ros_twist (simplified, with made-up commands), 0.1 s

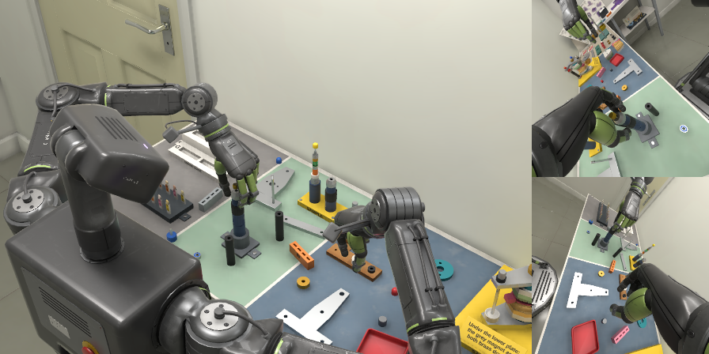R 374 -229 1006, 0 0 -100, 46 89 0, 15, tips 15 25 125, 15 68 126, 6 43 74, -10 40 66, -21 39 60. L 428 102 947, 0 0 -100, 7 100 0, 33, tips 15 -23 124, 23 -71 126, 7 -71 125, -10 -40 66, -21 -39 60. Base. Camera -405 -712 1926, 59 51 -62, 63 -77 -3

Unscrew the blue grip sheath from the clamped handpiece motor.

right_twist: {linear: {x: 0.000, y: 0.000, z: 0.000}, angular: {x: 0.00, y: 0.00, z: 0.00}}
right_gripper: {position: 0.016}
right_thumb: {thumb_x: 0.000, thumb_y: 0.000, thumb_z: 0.000}
right_index: {index_x: 0.000, index_y: 0.000, index_z: 0.000}
right_middle: {middle_x: 0.000, middle_y: 0.000, middle_z: 0.000}
right_ring: {ring_x: 0.000, ring_y: 0.000, ring_z: 0.000}
right_little: {little_x: 0.000, little_y: 0.000, little_z: 0.000}
left_twist: {linear: {x: 0.000, y: 0.004, z: 0.000}, angular: {x: 0.01, y: 0.02, z: -2.01}}
left_gripper: {position: 0.033}
left_thumb: {thumb_x: 0.000, thumb_y: 0.000, thumb_z: 0.000}
left_index: {index_x: 0.000, index_y: 0.000, index_z: 0.000}
left_middle: {middle_x: 0.000, middle_y: 0.000, middle_z: 0.000}
left_ring: {ring_x: 0.000, ring_y: 0.000, ring_z: 0.000}
left_little: {little_x: 0.000, little_y: 0.000, little_z: 0.000}
cmd_vel: {linear: {x: 0.000, y: 0.000}, angular: {z: 0.00}}
